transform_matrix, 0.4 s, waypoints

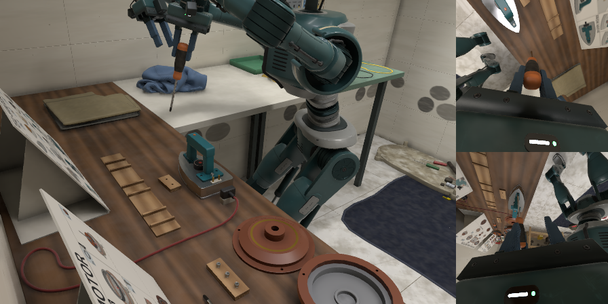R 475 10 316, -33 44 -83, -60 -78 -17, 50. L 432 119 308, 22 -3 -97, 91 -34 22, 28. Base. Camera 494 1134 558, -17 -86 -48, -98 17 4
right matrix: 0.724 -0.604 -0.333 0.475 -0.446 -0.778 0.442 0.010 -0.526 -0.171 -0.833 0.316; gripper: 0.050
left matrix: 0.338 0.915 0.220 0.432 0.940 -0.340 -0.032 0.119 0.045 0.218 -0.975 0.308; gripper: 0.028
base: 0.000 0.000 0.000

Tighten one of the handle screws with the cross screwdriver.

right matrix: 0.727 -0.602 -0.330 0.475 -0.446 -0.779 0.441 0.010 -0.523 -0.173 -0.835 0.315
left matrix: 0.120 0.992 0.046 0.431 0.993 -0.120 -0.005 0.167 0.001 0.046 -0.999 0.308; gripper: 0.008
